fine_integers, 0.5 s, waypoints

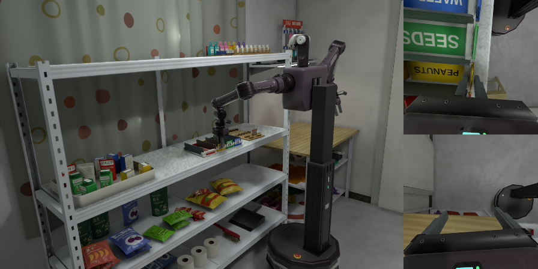R 72 -590 127, -28 -10 -95, -20 98 -4, 110. L 342 481 47, 0 1 -100, -100 1 0, 16. Base. Camera -1055 1798 633, 74 -62 -26, -65 -76 -5
7164,-58977,12696,2792,-28289,974,11000,34211,48084,4719,-22101,22287,72,1569,0,0,0

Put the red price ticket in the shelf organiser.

7191,-58969,12688,2794,-28286,956,11000,34975,46976,8889,-22051,22228,-295,1569,0,-1,0
